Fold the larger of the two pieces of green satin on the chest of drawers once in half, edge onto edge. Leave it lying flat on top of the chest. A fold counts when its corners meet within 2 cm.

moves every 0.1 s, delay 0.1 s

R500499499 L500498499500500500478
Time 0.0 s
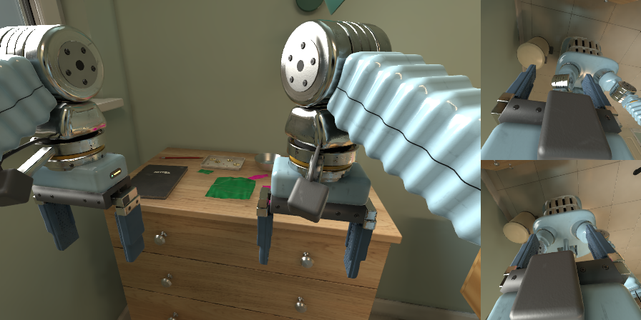C522 R521561309500600500598500480094e552541245 L453562315500600500598500480094e437543247

L502499502501500500500
L504500507502500500500
L508502516503500499500
L513504527505500499500
L518505539508499499500
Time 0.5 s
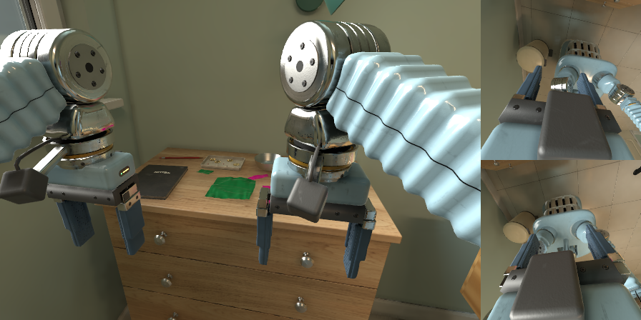C522 R521562309500600500598500480094e552541246 L455563319501600503598500480072e436543250

R501498499 L523506548510499498500
L525507553511499498500
L526507555511500498500
L527507555511500498500
L527507555511499498500
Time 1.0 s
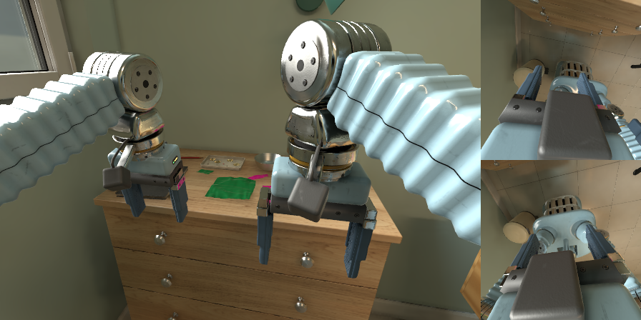C522 R521561309500600500598500480094e552541245 L467567347503598520598501482072e431545272

L527507555512499498500
L527506555512499497500
L527506555512500497500
L526507555511500498500
L526507556512499498500
